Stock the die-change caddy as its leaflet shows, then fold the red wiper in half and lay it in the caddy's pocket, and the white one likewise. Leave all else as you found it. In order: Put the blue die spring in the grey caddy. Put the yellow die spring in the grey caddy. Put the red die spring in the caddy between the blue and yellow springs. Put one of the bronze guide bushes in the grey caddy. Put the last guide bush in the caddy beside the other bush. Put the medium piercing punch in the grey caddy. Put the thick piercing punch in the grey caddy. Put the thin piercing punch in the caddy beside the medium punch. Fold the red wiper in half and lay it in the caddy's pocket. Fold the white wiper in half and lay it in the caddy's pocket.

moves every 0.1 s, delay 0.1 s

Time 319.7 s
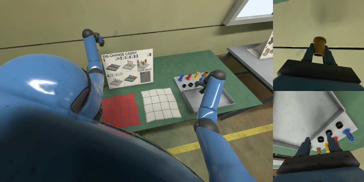C558 R628664355519593531414501550056e581622267 L422627459505565576401491514033e440611341

L543466504504505500500
L546468502504505500500
L548472499503506500500
L549474497503506500500
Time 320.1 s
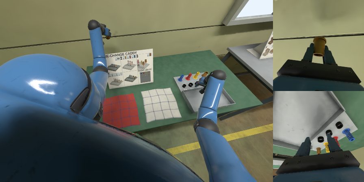C558 R628664355519593531414501550056e581622267 L441611461511560579403490521033e447610343

L550477495503506499500
L551480493502506499500
L552484491501506499500
L552486489501506499500
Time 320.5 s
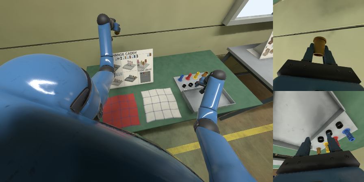C558 R628664355519593531414501550056e581622267 L463602459519557580405490529033e456610344

L552489487501506499500
L553491484501506499500
L553494482500507499500
L552497481499507499500
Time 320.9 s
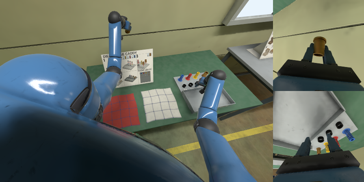C558 R628664355519593531414501550056e581622267 L486597453526556579408491538033e466612343

L550500479499506499500
L550503477499506499500
L549507475498506499500
L547510473497506499500
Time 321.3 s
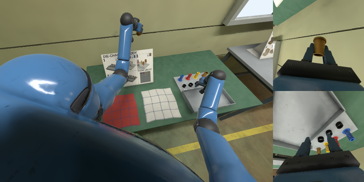C558 R628664355519593531414501550056e581622267 L509597444534557575412493546033e476614340

L544514471497505499500
L542517470496505500500
L540522469495505501500
L536526469495504501500
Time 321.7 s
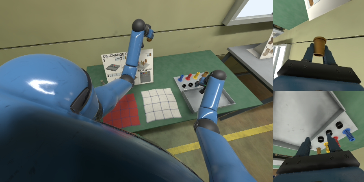C558 R628664355519593531414501550056e581622267 L529604432541560569416496554033e484619333

L532530468495504501500
L528534467494503502500
L522538467493502503500
L516541468493502503500
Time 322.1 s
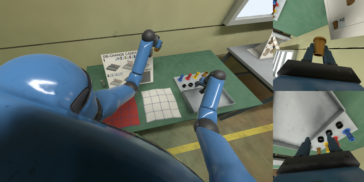C558 R628664355519593531414501550056e581622267 L543617418543567561419498558033e489626325

L510544470492501504500
L505546471492500505500
L500547472492499506500
L495546474493498506500
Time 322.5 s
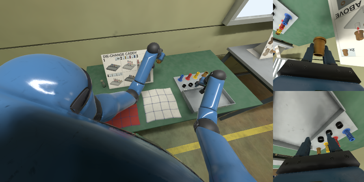C558 R628664355519593531414501550056e581622267 L548637404539576553420500560033e490634315

L494538479494499505500
L496528484495499503500
L498515491
L499505497
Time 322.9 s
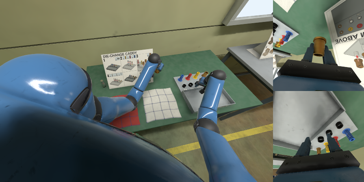C558 R628664355519593531414501550056e581622267 L546654395532583546418500558033e488639308

hold
hold
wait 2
L499498499
hold
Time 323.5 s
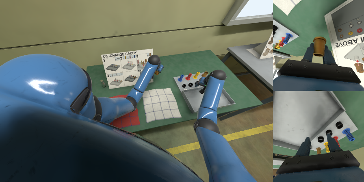C558 R628664355519593531414501550056e581622267 L546655395532583546418500558033e487639307

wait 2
B501499500
B504496500
B509491500
B513486500
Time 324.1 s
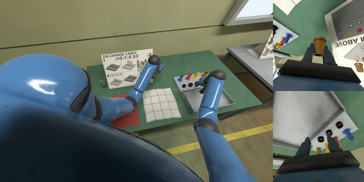C558 R628663355519593531414501550056e582623267 L546655395532583546418500558033e488639307

L503500500500500501500 B517482500
B521479500
B525476500
L500499500 B527473500
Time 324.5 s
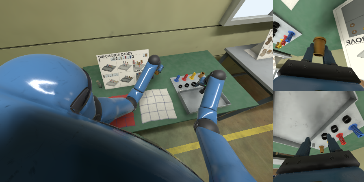C558 R628663355519593531414501550056e581623267 L546655395532583546418499558033e487639307

B529470501
B530469501
B531468500
B531469499
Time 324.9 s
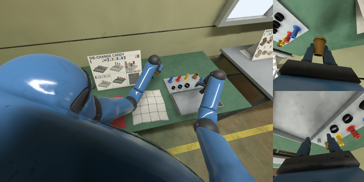C558 R628663355519593531414501550056e581622267 L546655395532583546418499558033e488639307

B530469500
B529470501
B527472500
B525475500
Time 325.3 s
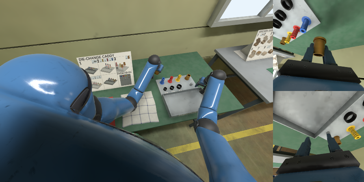C558 R628664355519593531414500550056e581622267 L546655394531583546418499558033e487639307

B522478500
B519481500
B514485500
B510490500
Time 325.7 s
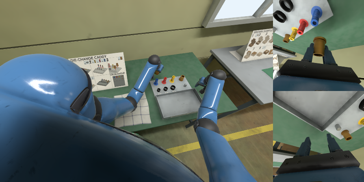C558 R628664355519593531414500550056e580622267 L546655394531583546418499558033e487639307

B506494500
hold
hold
hold
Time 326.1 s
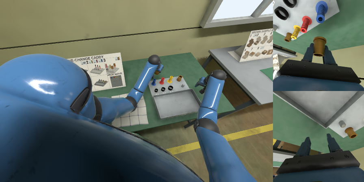C558 R628664355519593531414500550056e580622267 L546655395531583546418499558033e487639307

hold
hold
hold
R502497489502501499500 L516499499
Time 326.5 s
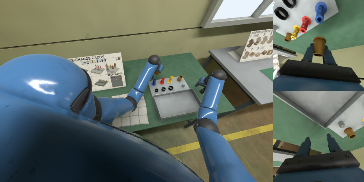C558 R628663355519593531414501550056e581622267 L546655395532583546418499558033e487639307

R502493476505502497500 L532499498501500499500
R503491465507503496500 L544498497502500498500
R505490460508504496500 L551499495503500498500
R505491465507503497500 L555500491502499498500
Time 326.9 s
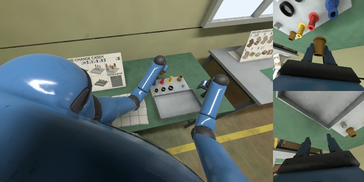C558 R629661346523590536415501553056e578631258 L558655394532582546418500558033e493636308

R503494474505502498500 L555502489502499498500
R502497487 L554504488502500498500
R501499496500501499500 L552506485502500498500
L551508482502500499500
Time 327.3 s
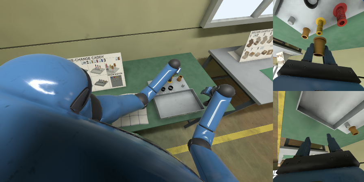C558 R630658335527586543417499555056e575639248 L582657390534580549418500557033e505630309

R499500500500500500500 L549511479502500499500
L544514477502500498500
R500499499 L537517479
L522520486501500499500
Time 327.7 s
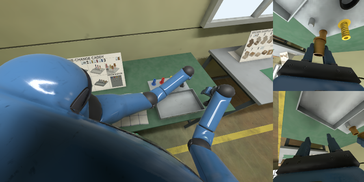C558 R630658335528586542417499556056e575639248 L603662381535578552417500557033e517622305

L509521493
L502518498
L500511500
L499505500
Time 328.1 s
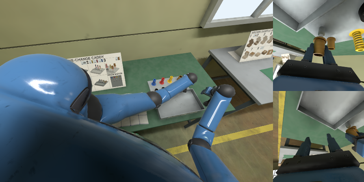C558 R630658335528586542417499556056e575639248 L609671377536577552418500557033e521619304

hold
hold
hold
hold
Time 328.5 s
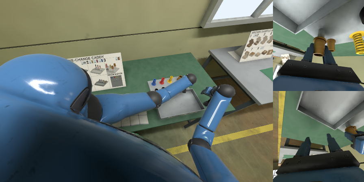C558 R630658335528586542417499556056e575639248 L609673377536577552417500557033e521619304

R499500500
L499499500
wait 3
L499501499498500502500
L498503498496500503500
L498504499496500502500
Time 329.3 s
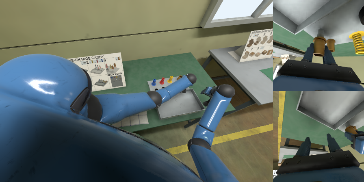C558 R630658335528586542417499556056e575639248 L609673377535578551418500557033e521618305

L499506499
L499510499
L500513499
L500514499
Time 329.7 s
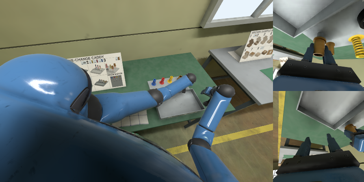C558 R630659335528586542417499556056e575639248 L609676377533581549418500557033e522616306

L500513500
L500508500500500501500
hold
L500499499
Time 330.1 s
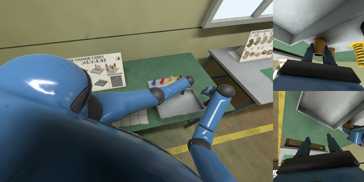C558 R630659335528586542417499556056e575639248 L609682377533581549417500556033e524613307

hold
hold
hold
L500499500500500500523
hold
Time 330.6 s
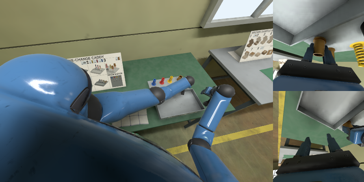C558 R630658335528586542417499556056e575639248 L609682377533581549417499556033e524613307

hold
hold
hold
hold
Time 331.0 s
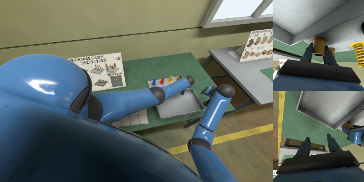C558 R630658335528586542417499556056e575639248 L609682377533581549417499556044e524613307

hold
hold
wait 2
L500486500
L499472501500500500492
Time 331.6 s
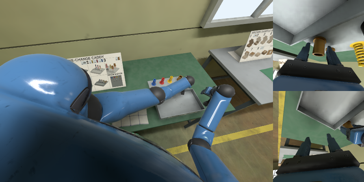C558 R630658335528586542417499556056e575639248 L609682377533581549417499556056e525613307

L495464504500499500500
L489465511500497500500
L479473524499495500500
L469484535497492501500
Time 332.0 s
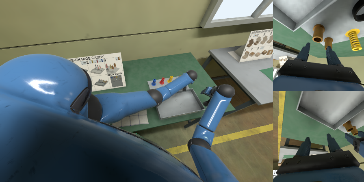C558 R630658335528586542417499556056e575639248 L607668380532581549416500555050e521617307

L463488540497491501500
L462488539498492500500
L461487537498492500500
L460486535497491501500
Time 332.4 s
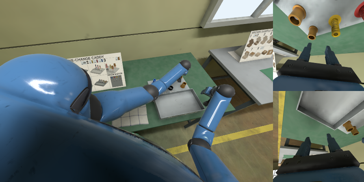C558 R630659335528586542417499556056e575639248 L592662396525583549411501545048e516616314

L459487533497491501500
L458488532498492501500
L457488531498492500500
L456487531497492500500
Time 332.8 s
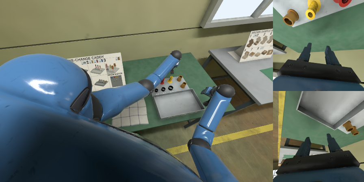C558 R630658335528586542417499556056e575639248 L574657411518585549406501533048e510614323

L455487529497492500500
L454487526497492500500
L453488524497492500500
L452487524498493500500
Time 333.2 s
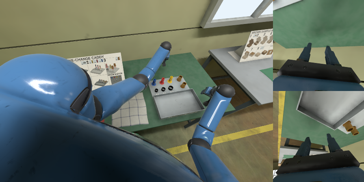C558 R630658335528586542417499556056e575639248 L554651424513588547402503521048e503612330

L451487522498493500500
L451488520498492500500
L450489519497492500500
L450489517497493500500
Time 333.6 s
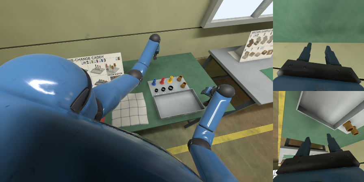C558 R630658335528586542417499556056e575639248 L533646434508589545401504510048e494610337

L449488515498493500500
L448489513498493499500
L448489512498493499500
L448489511498493500500
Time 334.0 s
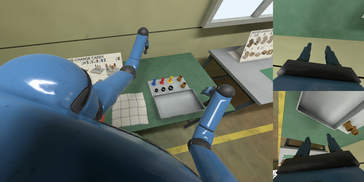C558 R630658335528586542417499556056e575639248 L510641441504591542400505499048e484607342

L447489508498493500500
L447489506498494499500
L447490505498494499500
L447491504498493499500
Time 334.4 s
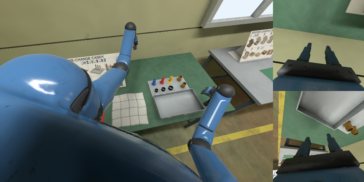C558 R630658335528586542417499556056e575639248 L487637445501592539401506488048e474605346

L446491501498493499500
L446491499498494499500
L446491498498494499500
L446492496498494500500
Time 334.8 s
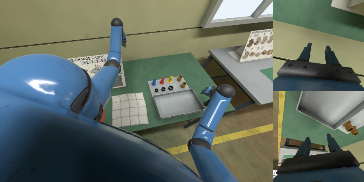C558 R630658335528586542417499556056e575639248 L464633446499593536403507479048e463602348

L446493494498494500500
L447493493499494499500
L447493491499494499500
L447495489499494499500
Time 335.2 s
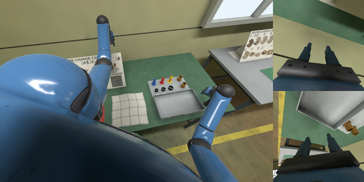C558 R630658335528586542417499556056e575639248 L440630444497594534405508470048e451600349

L447496487499494499500
L447496486499494500500
L448496484499495500500
L449498482499495499500
